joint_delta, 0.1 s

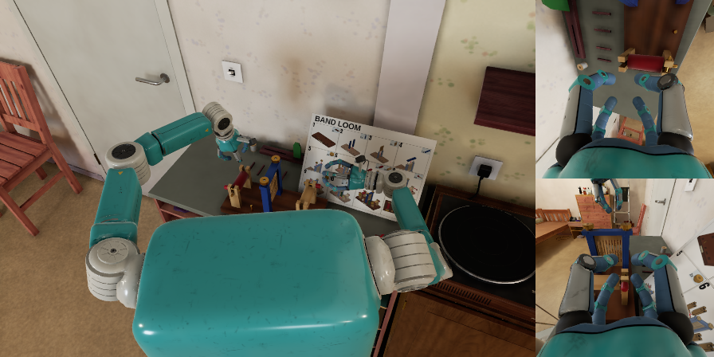R joints 21 29 -7 76 115 -62 51, 535 -208 187, 38 92 -6, 64 -31 -71, 30, tips 0 -21 123, 21 0 123, 0 22 123, -21 0 123. L joints 84 30 -75 65 -100 70 -104, 614 89 231, 28 -12 -95, -89 -39 -22, 39, tips 0 26 123, 26 0 123, 0 -26 123, -26 0 123. Torso joints 516. Base. Camera -373 -67 1125, 69 4 -72, -2 -100 -8

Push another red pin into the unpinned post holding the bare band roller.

R484530487542477513538501t500499500i501500500m500501500r499500500 L491499496501493491502496t500498500i496500500m500504500r503500500 B500500500
